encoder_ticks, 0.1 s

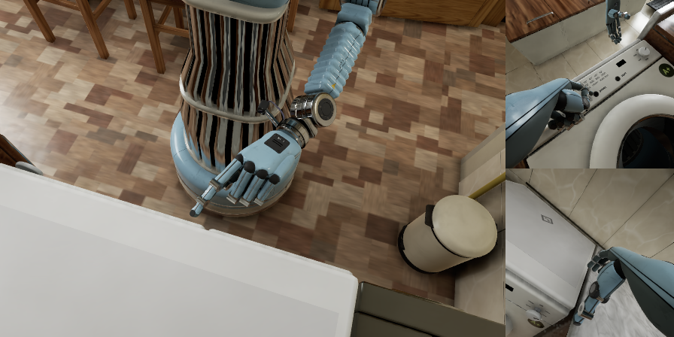R joints 34 59 -5 128 43 -89 43, 545 -245 937, 0 0 -100, 100 0 0, 108, tips 16 23 126, 25 155 127, 7 155 127, -11 156 122, -28 156 103. L joints -19 12 -11 108 -41 17 48, 433 113 709, 62 -24 -74, -69 27 -67, 0, tips 34 -119 86, 32 -167 127, 6 -62 69, -10 -58 62, -22 -57 57. Torso joints 305. Camera 663 193 1316, -45 -8 -89, -29 96 5
2432,2722,1988,3510,2535,1040,2534,108,16,23,126,25,155,127,7,155,127,-11,156,122,-28,156,103,1829,2190,1926,3282,1579,2242,2590,0,34,-119,86,32,-167,127,6,-62,69,-10,-58,62,-22,-57,57,305

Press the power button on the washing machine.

2433,2722,1988,3510,2535,1039,2534,108,16,23,126,25,155,127,7,155,127,-11,156,122,-28,156,103,1851,2173,1916,3262,1574,2233,2580,0,34,-119,86,32,-166,127,6,-62,69,-10,-58,62,-21,-57,57,305
